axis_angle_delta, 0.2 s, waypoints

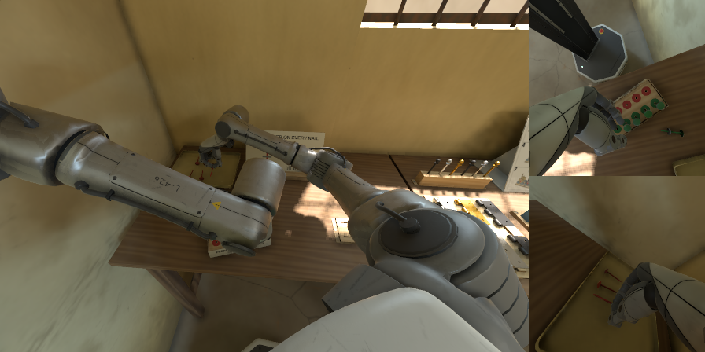R 739 -225 869, -2 1 -100, 65 76 0, 0, tips 19 45 122, 20 57 123, 7 48 70, -11 46 62. L 410 -192 944, 74 -30 -60, 56 -22 80, 18, tips 16 -34 134, 26 -68 135, 7 -67 135, -11 -43 71. Base. Head -34 43. Camera 125 -50 1387, 60 -41 -69, -57 -82 0

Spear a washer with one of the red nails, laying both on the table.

right position: -1.7 -1.3 0.1; rotation: -0.17 -0.44 0.88 0.2; thumb: 0.0 0.5 -0.2; index: 0.1 -0.3 -0.2; middle: 0.0 0.0 0.0; ring: 0.0 0.0 0.0
left position: 1.1 0.3 0.0; rotation: -0.06 0.75 0.66 5.3; gripper: 2.5; thumb: -0.1 0.5 0.0; index: 0.0 -0.5 0.0; middle: 0.0 -0.5 0.0; ring: 0.0 0.0 0.0
base: 0.0 0.0 0.0
